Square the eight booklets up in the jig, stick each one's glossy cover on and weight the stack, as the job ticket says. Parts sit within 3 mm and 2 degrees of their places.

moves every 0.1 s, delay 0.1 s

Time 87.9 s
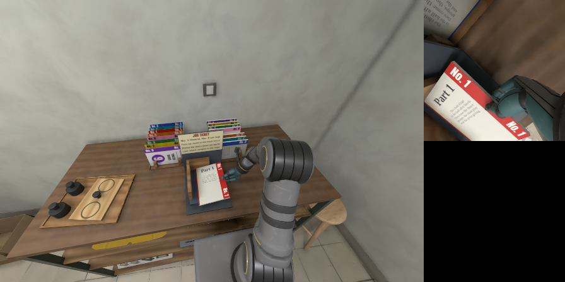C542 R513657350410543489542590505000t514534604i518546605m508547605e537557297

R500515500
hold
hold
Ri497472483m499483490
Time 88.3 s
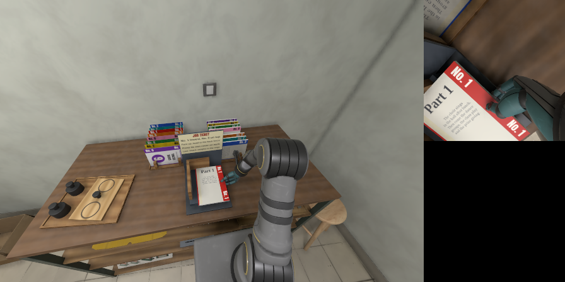C542 R513663350412546490546589505000t513535603i518548606m505548606e537559299

Rt505533480
hold
Rt504526486i498478488m500487493
Rt501509497i499492497m500495498
Rt500499500i500501500m500501500
Rt500499500m500501500
Rt500498500i500501500m500502500
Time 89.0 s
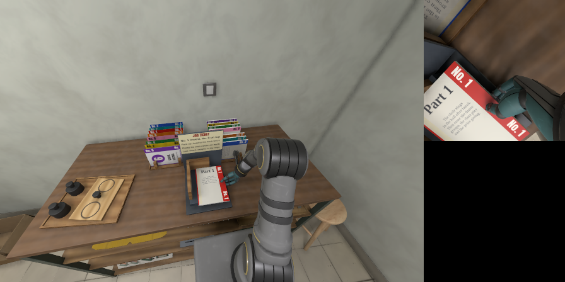C542 R513663350412546490546589505004t513533604i518550606m504550607e537559299

R499500500500500499500i500501499m500502499
Rt500496499i500503499m500504499
Ri500504500
R500500500t500496500i500503500m500502500
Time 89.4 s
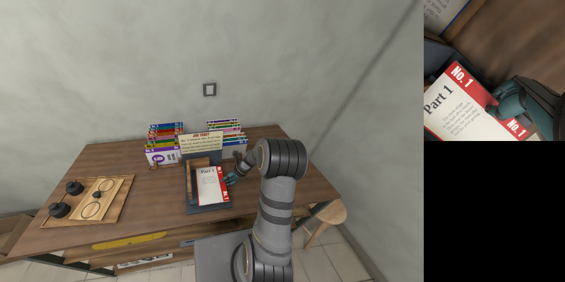C542 R513663350412547490547588505009t513531603i518552605m505553606e537559299

Ri500500501
R502500500i500499500m499499500
R509500502t500499501
R516500502i500499499m499498499
R519498501500499500500
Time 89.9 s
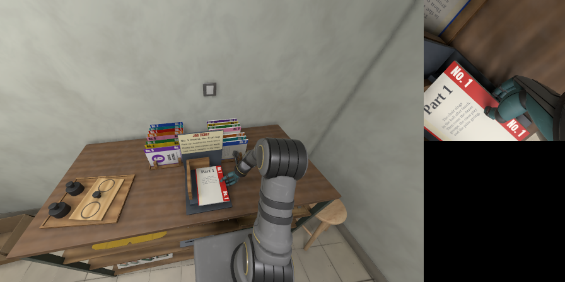C542 R514663350412547490547588505013t512527603i518553606m504553606e537559299

R517496497500498500500i500499500
R511493493500496500500
R504491490500496500500
R495492491
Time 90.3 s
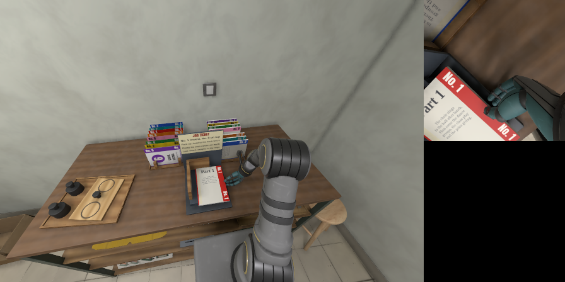C542 R519662349413547488547588506012t512527604i518552605m503552605e538558299

R487495494500498500500
R482498497
R480499499
R482500501
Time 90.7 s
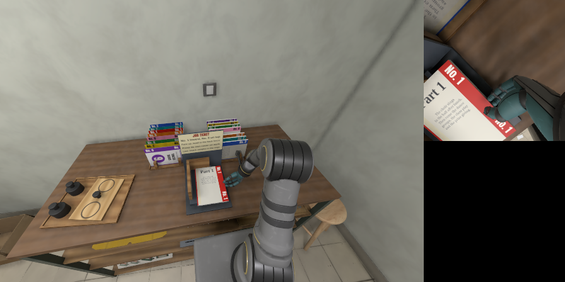C542 R516660347413547486546588508012t512527604i518552605m503552605e537557296

R486500503
R491500504
hold
hold
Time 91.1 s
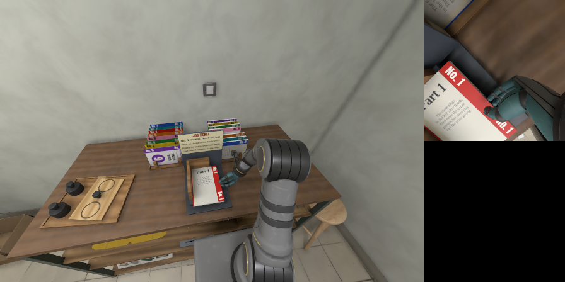C542 R512660347413547485546588508012t512527604i518552605m503552605e536557297

hold
hold
R505499501
R511496502
R514488503
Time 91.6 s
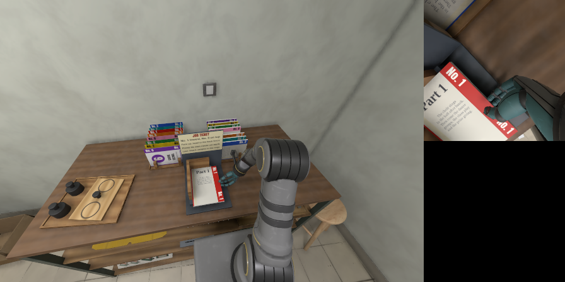C542 R512660347413547485546588508012t512527604i518552605m503552605e536557297

R513479503
R508469503500499499500
R502464503500497498500
R493464503501493495500
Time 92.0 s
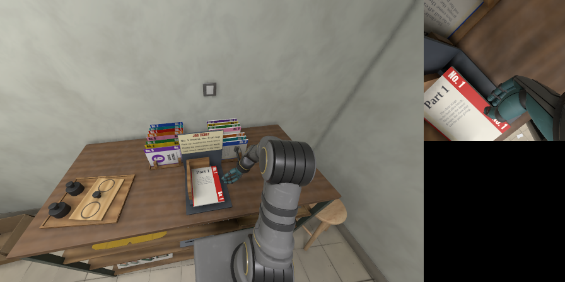C542 R515653348413547485547588508012t512527604i518552605m503552605e536556294

R483468504502490492500
R469472505503485488500
R457476505504481485500
R447478506506477483500
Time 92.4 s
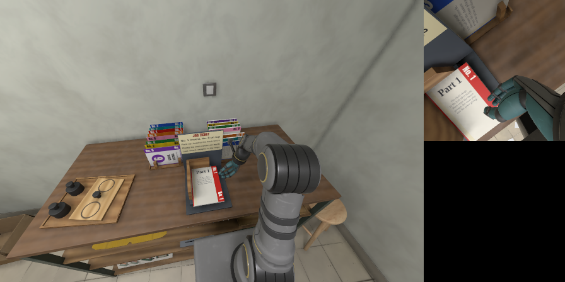C542 R510644349420556476554583516012t512527604i518552605m503552605e533553288

R441480506508475482500
R437481506510474482500
R436483506512474482500
R435485506514474483500
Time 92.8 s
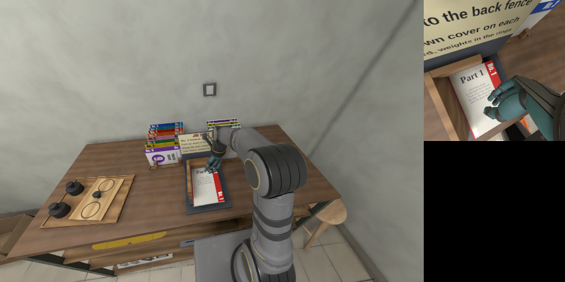C542 R492638351442572463561569538012t512527604i518552605m503552605e527553288

R435487506515474484500
R435488507516474485500
R436489508516474486500
R438489510517473488500
